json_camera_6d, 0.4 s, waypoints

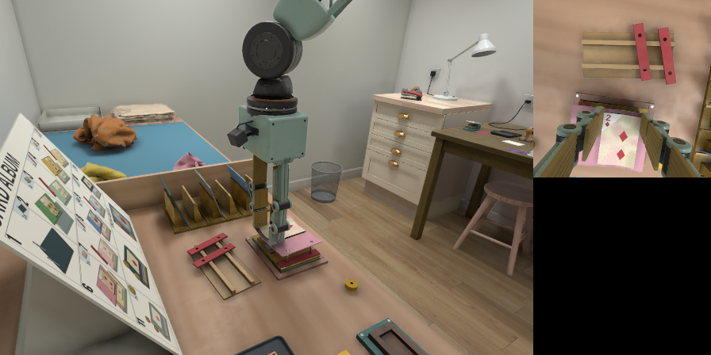R 3 99 648, -3 91 41, -48 -37 79, 59. Base. Camera 1218, 3 -92 -40
{"arm": {"position": [0.003, 0.099, 0.648], "rotation": [-0.875, 0.177, -0.450, -0.483, -0.368, 0.794], "gripper": 0.059}, "base": [0.000, 0.000, 0.000]}

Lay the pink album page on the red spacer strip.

{"arm": {"position": [0.003, 0.113, 0.655], "rotation": [-0.874, 0.179, -0.452, -0.486, -0.367, 0.794], "gripper": 0.058}, "base": [0.000, 0.000, 0.000]}
